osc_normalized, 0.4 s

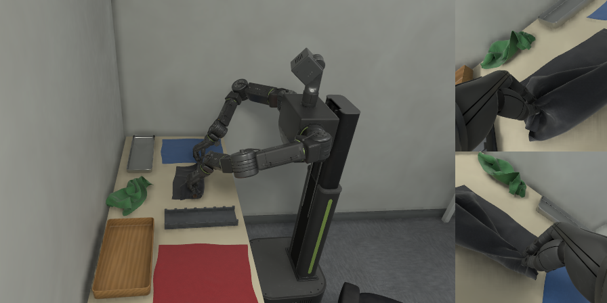R 498 -215 67, 2 14 -99, 99 -10 0, 0, tips 13 33 105, 18 43 106, 2 39 106, -11 38 102, -23 39 92. L 531 -23 49, -11 -17 -98, -99 5 11, 0, tips 13 -35 105, 17 -45 106, 4 -42 106, -11 -43 103, -24 -44 92. Base. Camera 636 1297 1069, -16 -84 -52, -99 14 7

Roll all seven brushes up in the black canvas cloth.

[0.000, 0.000, 0.000, 0.000, 0.000, 0.000, 1.00, 0.000, 0.000, 0.000, 0.000, 0.000, 0.000, 0.000, 0.000, 0.000, 0.000, 0.000, 0.000, 0.000, 0.000, 0.000, 0.000, 0.000, 0.000, 0.000, 0.000, 0.000, 0.48, -0.004, 0.096, 0.017, 0.001, -0.050, -0.009, 0.001, -0.049, -0.011, 0.000, -0.037, -0.005, 0.008, -0.051, -0.005, 0.000, 0.000, 0.000]
